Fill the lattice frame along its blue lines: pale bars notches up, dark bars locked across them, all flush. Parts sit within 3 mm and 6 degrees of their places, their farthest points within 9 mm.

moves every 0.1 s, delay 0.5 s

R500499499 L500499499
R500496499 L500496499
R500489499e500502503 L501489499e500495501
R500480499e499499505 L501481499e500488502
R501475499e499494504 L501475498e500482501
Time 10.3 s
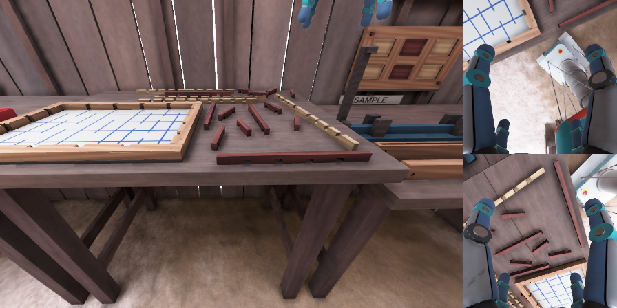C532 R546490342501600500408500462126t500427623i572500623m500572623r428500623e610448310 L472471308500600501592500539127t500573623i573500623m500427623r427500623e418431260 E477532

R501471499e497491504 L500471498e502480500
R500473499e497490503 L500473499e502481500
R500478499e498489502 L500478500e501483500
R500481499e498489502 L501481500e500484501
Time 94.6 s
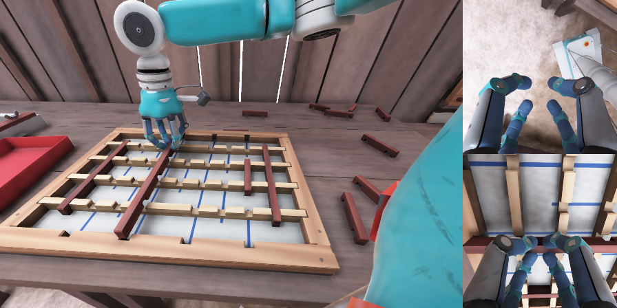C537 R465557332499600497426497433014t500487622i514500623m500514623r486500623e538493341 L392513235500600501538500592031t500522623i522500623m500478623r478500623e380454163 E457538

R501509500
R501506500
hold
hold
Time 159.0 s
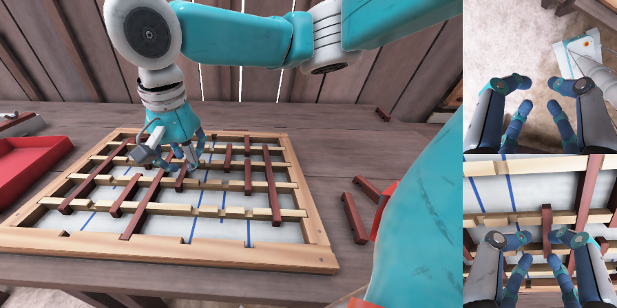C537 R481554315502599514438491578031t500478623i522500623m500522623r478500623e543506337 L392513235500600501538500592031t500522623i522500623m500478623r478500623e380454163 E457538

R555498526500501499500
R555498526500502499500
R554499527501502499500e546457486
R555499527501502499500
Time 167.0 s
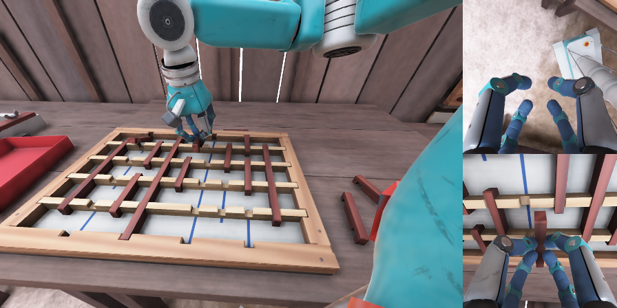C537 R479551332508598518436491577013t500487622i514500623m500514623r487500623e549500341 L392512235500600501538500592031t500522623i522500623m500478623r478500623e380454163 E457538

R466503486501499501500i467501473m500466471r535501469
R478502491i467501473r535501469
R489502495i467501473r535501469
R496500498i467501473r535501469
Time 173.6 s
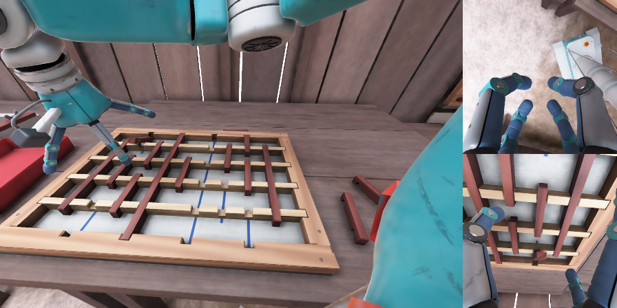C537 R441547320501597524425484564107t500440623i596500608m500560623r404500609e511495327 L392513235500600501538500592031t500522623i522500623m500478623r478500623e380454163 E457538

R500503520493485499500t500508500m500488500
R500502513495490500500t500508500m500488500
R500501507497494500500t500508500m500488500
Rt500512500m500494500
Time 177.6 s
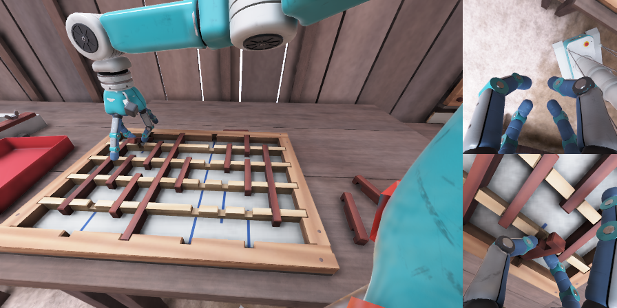C537 R441559342500600500401500516016t500487623i586500616m500516623r415500617e512495327 L392513235500600501538500592031t500522623i522500623m500478623r478500623e380454163 E457538

hold
Ri498500501r501500500
R501497500
R501495500
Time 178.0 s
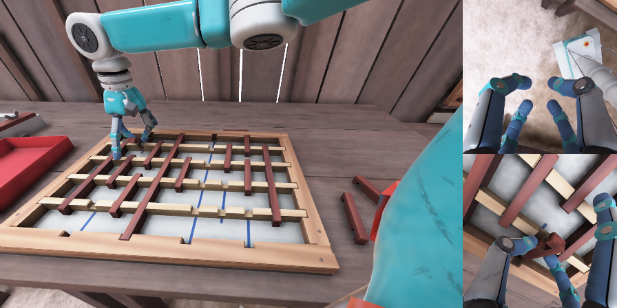C537 R441559342500600500401500516016t500487623i579500620m500516623r420500620e512495327 L392513235500600501538500592031t500522623i522500623m500478623r478500623e380454163 E457538

R500491499r502500501
R500488499
R500484499
R501480499
R503477499
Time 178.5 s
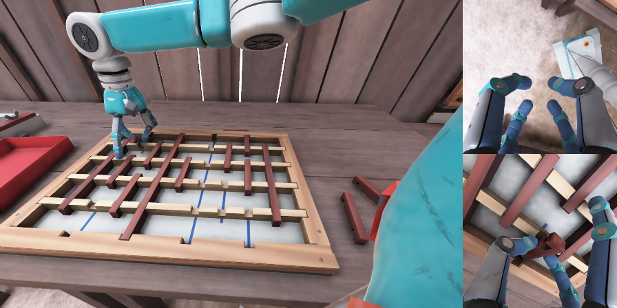C537 R441559342500600500401500516016t500487623i576500622m500516623r423500621e512495328 L392513235500600501538500592031t500522623i522500623m500478623r478500623e380454163 E457538

R510478499
R520481499e522494517
R535486498500499500500
R547491497
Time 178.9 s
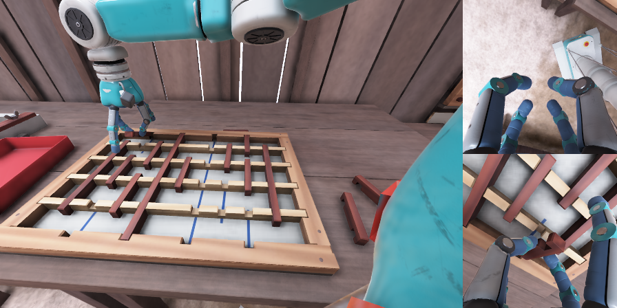C537 R441554342500600500401500516016t500487623i576500622m500516623r425500622e513493329 L392513235500600501538500592031t500522623i522500623m500478623r478500623e380454163 E457538

R556495497500498500500
R559498497
R560499497499498499500
R559499497
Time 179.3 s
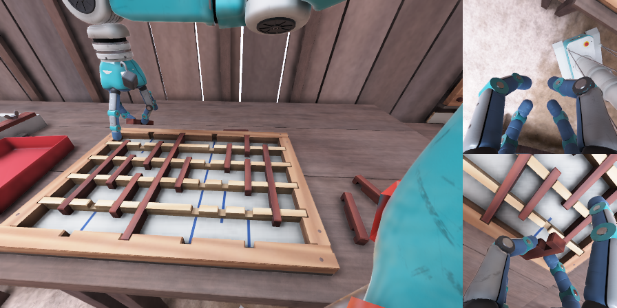C537 R449545342500600500401500516016t500487623i576500622m500516623r425500622e523490336 L392513235500600500538500592031t500522623i522500623m500478623r478500623e380454163 E457538

R559499497500498499500
R560498496
R560498496500499500500
R559499497500499500500
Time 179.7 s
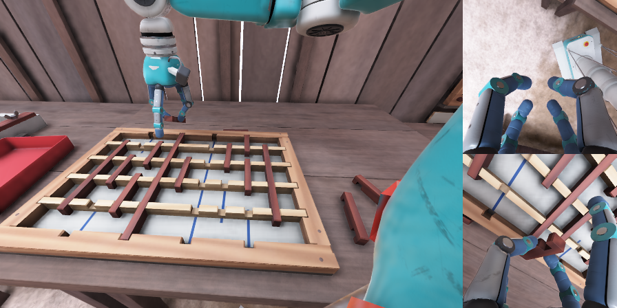C537 R471544341499600500401499514016t500487623i576500622m500516623r425500622e541492343 L392512235500600501538500592031t500522623i522500623m500478623r478500623e380454163 E457538

R559499498499498500500
R559499498e555468485
R559498497500498499500
R560499497
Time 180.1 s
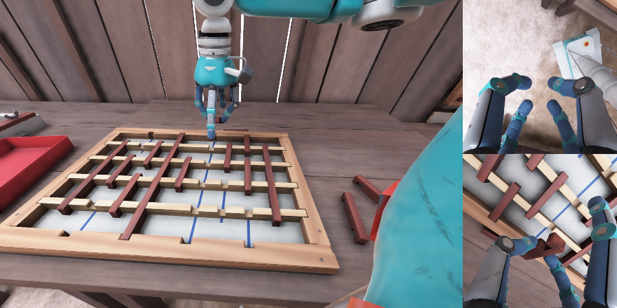C537 R496544340500600500401500512016t500487623i576500622m500516623r425500622e566490345 L392513235500600500538500592031t500522623i522500623m500478623r478500623e380454163 E457538

R560500497500499500500
R559502498500498500500
R559507498
R557513498
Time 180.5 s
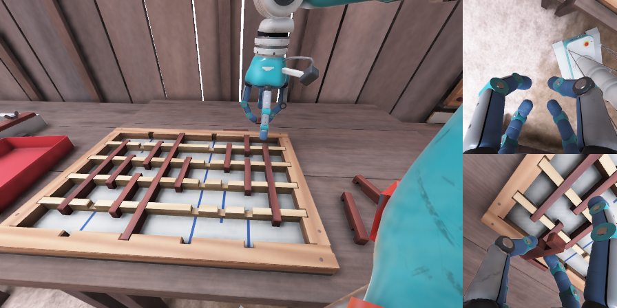C537 R521544340500600500400500510016t500487623i576500622m500516623r425500622e591480340 L392512235500600500538500592031t500522623i522500623m500478623r478500623e380454163 E457538

R550516499500499500500
R540516500
R527513500500499500500
R516508499
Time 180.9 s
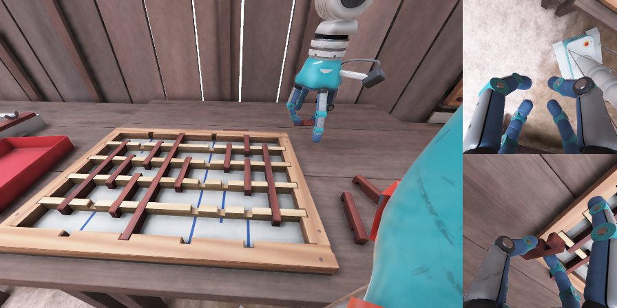C537 R550546338500600500400500507016t500487623i576500622m500516623r425500622e611454325 L392512235500600501538500592031t500522623i522500623m500478623r478500623e380454163 E457538

R507503500
R502500500
hold
hold
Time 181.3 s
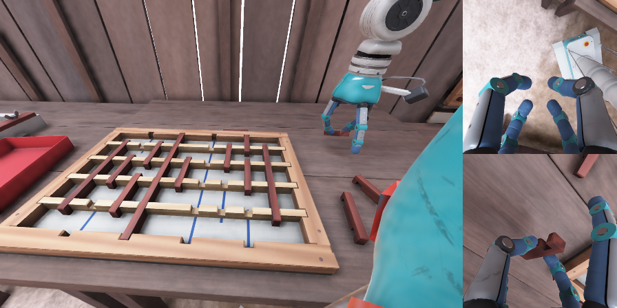C537 R567553338500600500400500506016t500487623i576500622m500516623r425500622e612444320 L392512235500600501538500592031t500522623i522500623m500478623r478500623e380454163 E457538

hold
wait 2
R500499500
hold
R500499500
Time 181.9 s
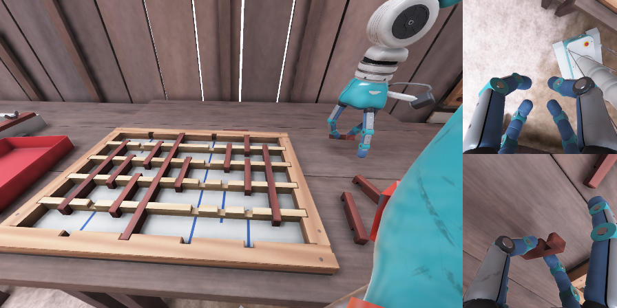C537 R569554338500600500400500506016t500487623i576500622m500516623r425500622e612444320 L392512235500600501538500592031t500522623i522500623m500478623r478500623e380454163 E457538

hold
R500499500
R500503506
R501508516
R502512517
R501514512
R501514504
R501512498
R500510496
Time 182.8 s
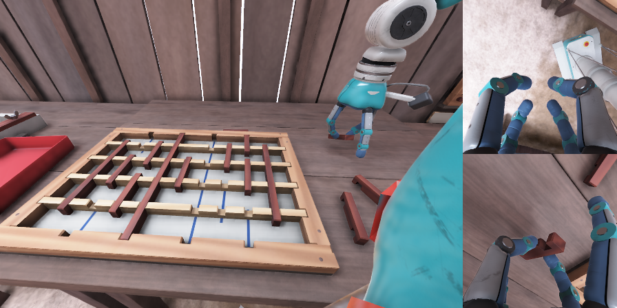C537 R569555339500600500400500506016t500487623i576500622m500516623r425500622e612445321 L392512235500600501538500592031t500522623i522500623m500478623r478500623e380454163 E457538

R500509496
R500507497
R500505498
R501502499
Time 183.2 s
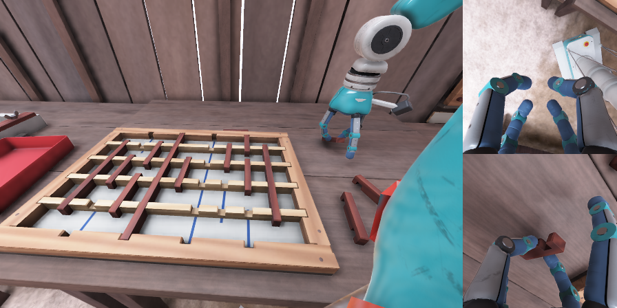C537 R569561344500600500400500506016t500487623i576500622m500516623r425500622e613452323 L392512235500600501538500592031t500522623i522500623m500478623r478500623e380454163 E457538

R501500499
hold
hold
R500500500
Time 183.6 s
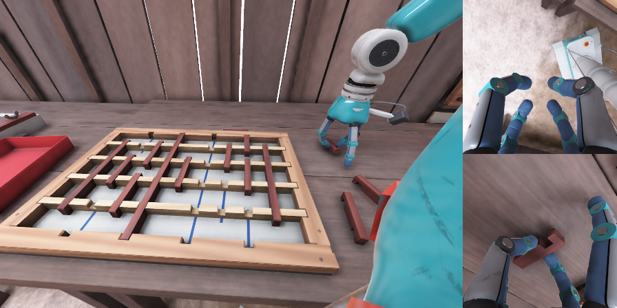C537 R569565343500600500400500506016t500487623i576500622m500516623r425500622e613457324 L392512235500600501538500592031t500522623i522500623m500478623r478500623e380454163 E457538

Rt500506497m500491496
Rt500502499m500497499
Rt500499500m500501500
Rt500498500m500502500
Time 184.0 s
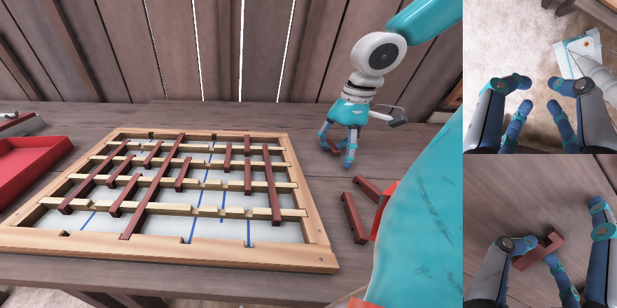C537 R569566343500600500400500506016t500487623i576500622m500516623r425500622e613457324 L392512235500600501538500592031t500522623i522500623m500478623r478500623e380454163 E457538

Rt500497500m500503500
Rt500496500m500504500
Rt500493500i510500495m500505500r490500495
Ri514500492m500503500r488500494
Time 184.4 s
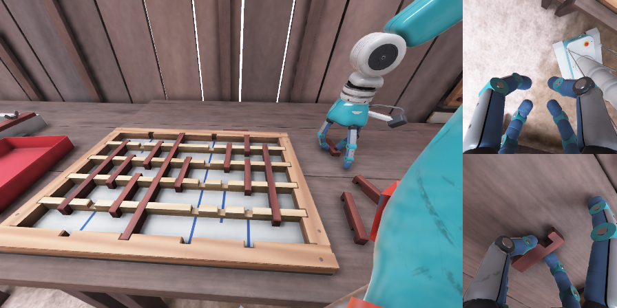C537 R569566343500600500400500506018t500486623i576500622m500517623r425500622e613457324 L392512235500600501538500592031t500522623i522500623m500478623r478500623e380454163 E457538

Ri516500490r488500493
Rr491500494
Ri508500494r495500496
Ri505500496r494500496
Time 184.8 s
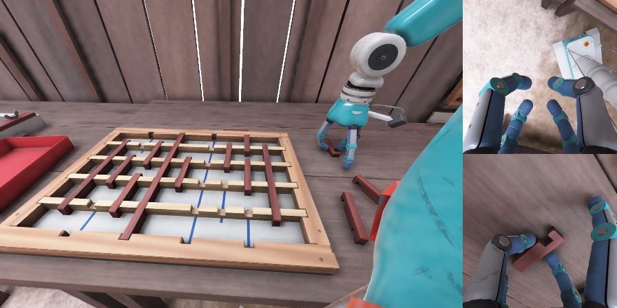C537 R569566343500600500400500506024t500483623i576500622m500520623r425500622e613457324 L392512235500600501538500592031t500522623i522500623m500478623r478500623e380454163 E457538

hold
hold
R501496499i501500499r495500495
R501492499
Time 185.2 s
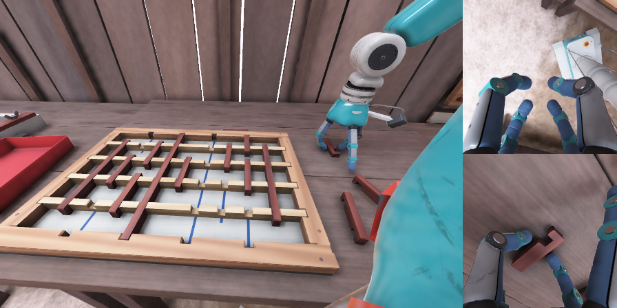C537 R569566343500600500400500506031t500478623i592500612m500522623r412500616e613457324 L392512235500600501538500592031t500522623i522500623m500478623r478500623e380454163 E457538

R500481499
R499472500500499500500t500496500i501500499m500504500
R500476500500496500500t500487500m500513500r499500500
R501486500500492500500t500480500m500521500
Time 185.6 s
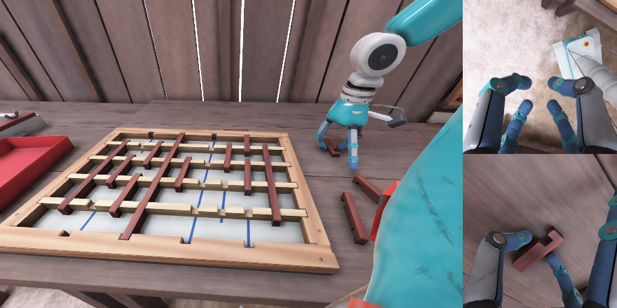C537 R569566343500600500400500506031t500478623i596500609m500522623r408500612e613457324 L392512235500600501538500592031t500522623i522500623m500478623r478500623e380454163 E457538

R501493501500484500500t500475500m500526500
R500495500500478500500
R500496500500473500500
R500498501500471500500
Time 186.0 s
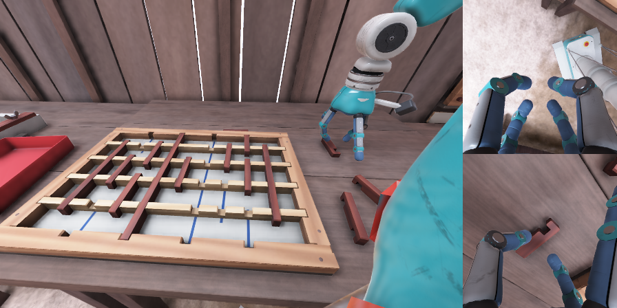C537 R569558343500600500400500505035t500476623i595500610m500524623r404500608e613451322 L392512235500600501538500592031t500522623i522500623m500478623r478500623e380454163 E457538

R500499502500470500500
R500499501500470500500
R501499501500470500500
R501499500500470500500
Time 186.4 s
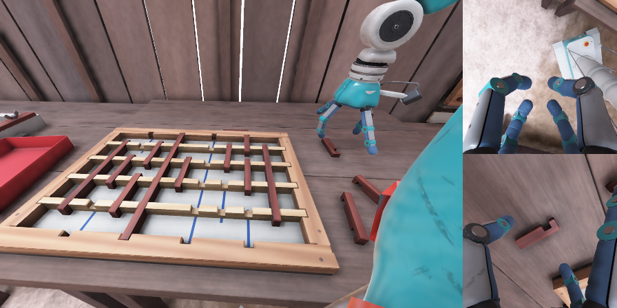C537 R569555343500600500402500479085t500450624i595500610m500548623r404500609e612447321 L392512235500600501538500592031t500522623i522500623m500478623r478500623e380454163 E457538

R500499501500470500500
R500499501501470500500
R501499501501470500500
R501499500500471499500
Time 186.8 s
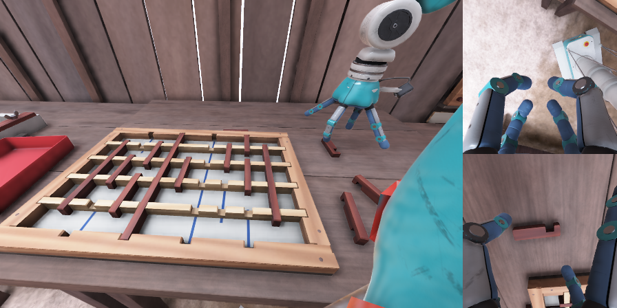C537 R569555343500600500421500439089t500449623i595500610m500551623r404500609e612447321 L392512235500600501538500592031t500522623i522500623m500478623r478500623e380454163 E457538

R501499501500474499500
R500499501500479500500
R500499500500485500500
R500499499500491500500
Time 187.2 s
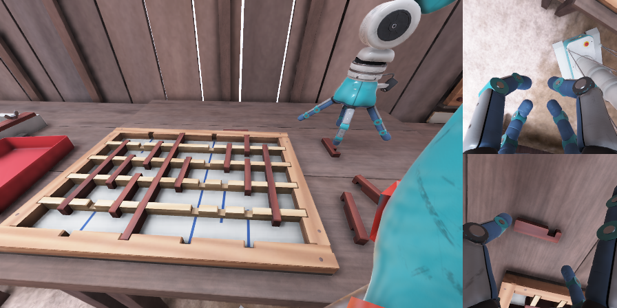C537 R569555344500600500455500411089t500448623i595500610m500551623r404500609e612447321 L392512235500600501538500592031t500522623i522500623m500478623r478500623e380454163 E457538

R500499499500496500500
hold
hold
R502502501
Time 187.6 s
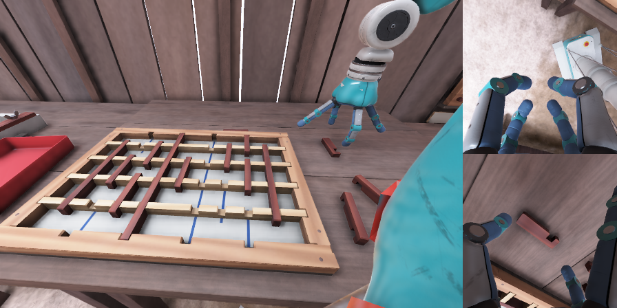C537 R569555344500600500488500401089t500448623i595500610m500551623r404500609e612447321 L392512235500600501538500592031t500522623i522500623m500478623r478500623e380454163 E457538

R503506503
R503509502
R501509501
R500508500
R500508499
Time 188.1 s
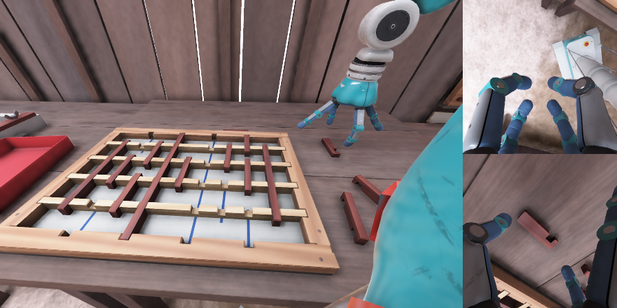C537 R569555344500600500494500400089t500448623i595500610m500551623r404500609e612447321 L392512235500600501538500592031t500522623i522500623m500478623r478500623e380454163 E457538

R501508500500499500500
R501508500
R500508500
R500508500
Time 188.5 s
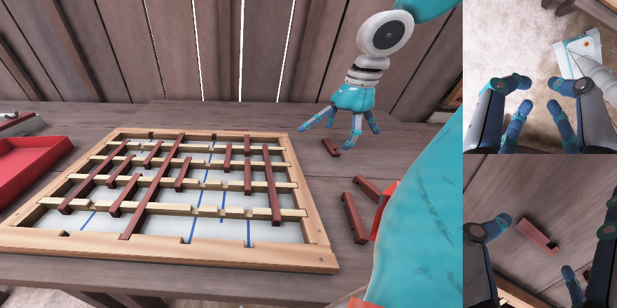C537 R570559345500600500494500400089t500448623i595500610m500551623r404500609e613451322 L392512235500600501538500592031t500522623i522500623m500478623r478500623e380454163 E457538

R500506499
R501504499
hold
hold
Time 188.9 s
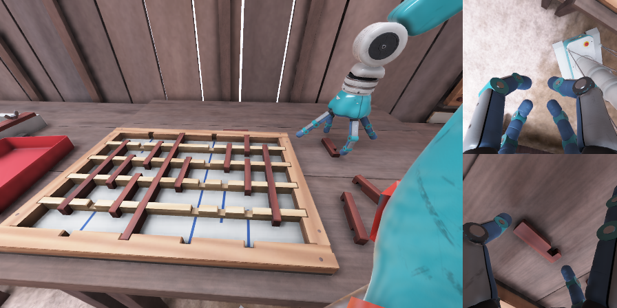C537 R570563345500600500495500400089t500448623i595500610m500551623r404500609e613454323 L392512235500600501538500592031t500522623i522500623m500478623r478500623e380454163 E457538

R500499500
hold
Rt500505500m500495500
Rt500506500
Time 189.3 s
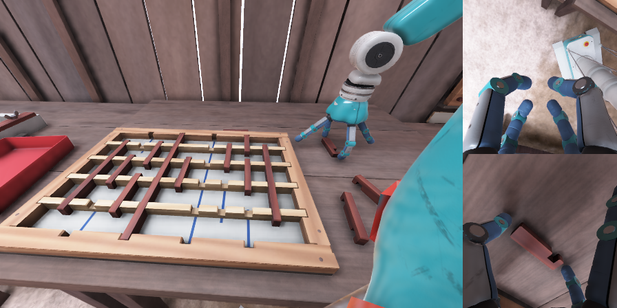C537 R570566345500600500495500400089t500448623i595500610m500551623r404500609e613457324 L392512235500600501538500592031t500522623i522500623m500478623r478500623e380454163 E457538

Rm500495500
Rt500502500m500495500
Rt500501500m500495500
Rt500501500m500495500
Rt500504500m500495500
Rt500505500m500495500
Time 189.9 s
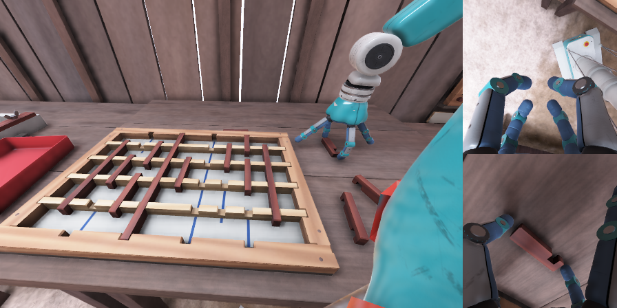C537 R570566345500600500495500400083t500452623i595500610m500548623r404500609e613458324 L392512235500600501538500592031t500522623i522500623m500478623r478500623e380454163 E457538

Rt500501500m500497500
Rt500504499i499500500m500492499r502500501
Rt500505499i497500503m500490499r505500504
Rt500507499i495500504r505500504
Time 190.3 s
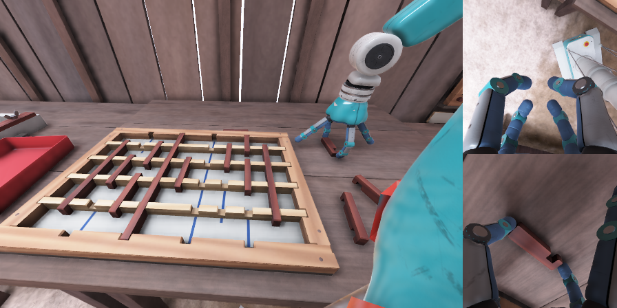C537 R570566345500600500495500400075t500454623i595500610m500543623r404500609e613458324 L392512235500600501538500592031t500522623i522500623m500478623r478500623e380454163 E457538

Rt500507499i496500503m500490499r505500504
Ri496500503r505500504
Ri496500503r505500504
Ri496500503r506500504
R500496500
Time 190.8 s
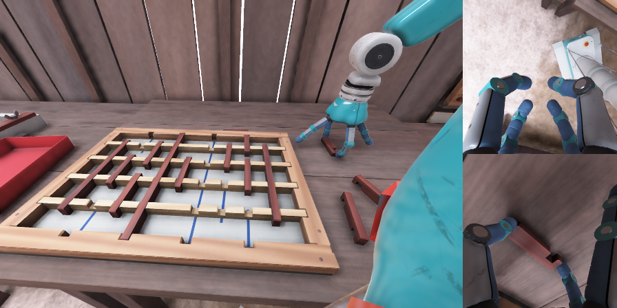C537 R570566345500600500495500400073t500455623i592500612m500541623r407500611e613458324 L392512235500600501538500592031t500522623i522500623m500478623r478500623e380454163 E457538

R500491500i499500500
R500480499i501500499r503500502
R499471499i501500499r503500502
R492472498500500501500i497500502
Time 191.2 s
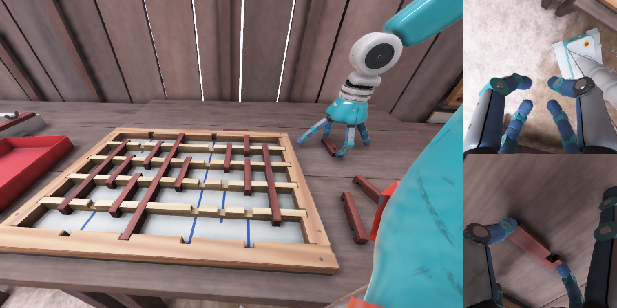C537 R570566345500600500495500400072t500456623i588500616m500541623r412500615e613458324 L392512235500600501538500592031t500522623i522500623m500478623r478500623e380454163 E457538

R483479497500500502500
R468487496500500503500
R455493494500500504500
R452499493500500504500
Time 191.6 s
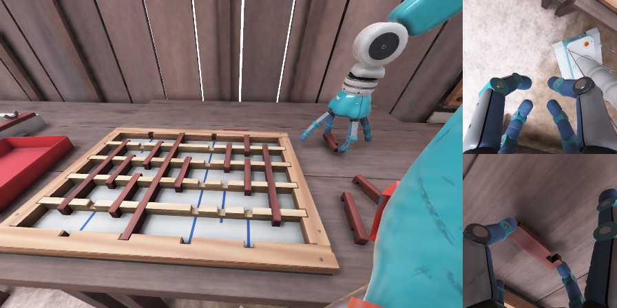C537 R569559345500600500495500400072t500456623i586500617m500542623r417500619e613451322 L392512235500600501538500592031t500522623i522500623m500478623r478500623e380454163 E457538

R457502494500500504500
R470503496
R481502498500500502500
R491500499
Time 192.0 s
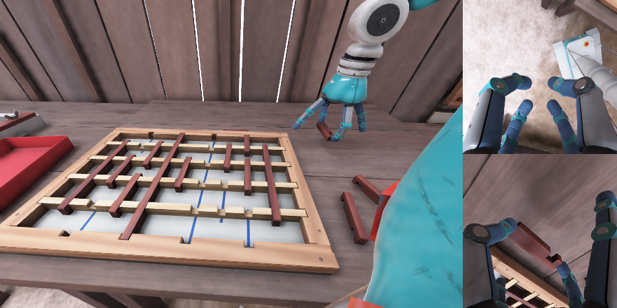C537 R559553344497600500495500400072t500456623i583500619m500541623r419500620e612450323 L392512235500600501538500592031t500522623i522500623m500478623r478500623e380454163 E457538

hold
hold
hold
hold
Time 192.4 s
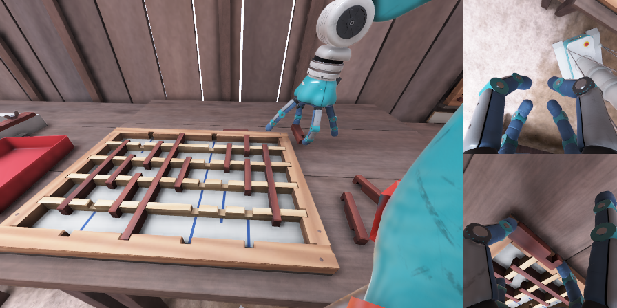C537 R543554342493600500495500400072t500456623i582500619m500541623r419500620e610464328 L392512235500600501538500592031t500522623i522500623m500478623r478500623e380454163 E457538

hold
R502499499
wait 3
R500504501e498502502
R500509503
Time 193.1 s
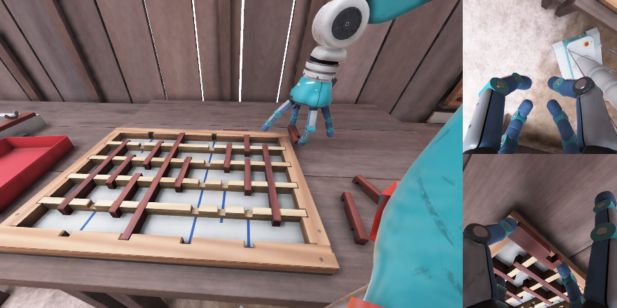C537 R542554342492600500495500400072t500456623i582500619m500541623r419500620e609466329 L392512235500600501538500592031t500522623i522500623m500478623r478500623e380454163 E457538

R500510503
R501509501
R501507499
R500505499
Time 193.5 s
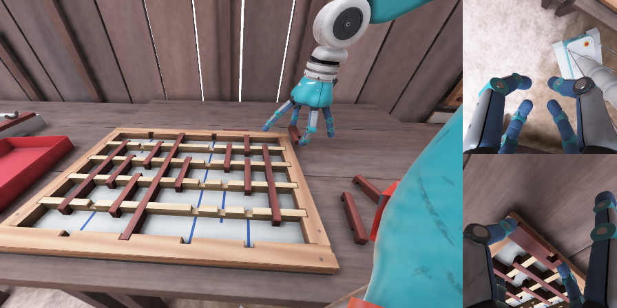C537 R542554342492600500495500400072t500456623i582500619m500541623r419500620e609466329 L392512235500600501538500592031t500522623i522500623m500478623r478500623e380454163 E457538

R500504500
R499505500
R500505500
R500504499
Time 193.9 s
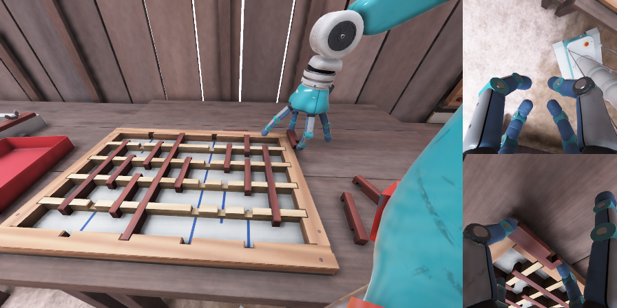C537 R542559343492600500495500400072t500456623i582500619m500541623r419500620e608468330 L392513235500600501538500592031t500522623i522500623m500478623r478500623e380454163 E457538

R500503499
R500502500
R500501500
hold
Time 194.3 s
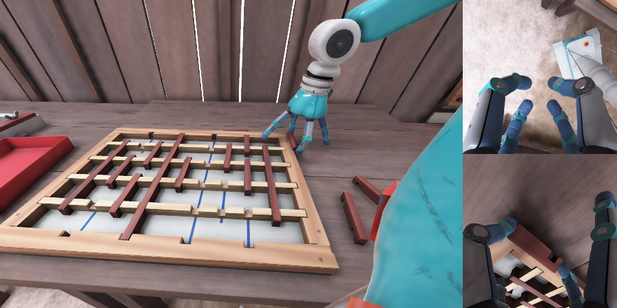C537 R542561343492600500495500400072t500456623i582500619m500541623r419500620e608470330 L392513235500600501538500592031t500522623i522500623m500478623r478500623e380454163 E457538

hold
hold
R503499500
R507498499
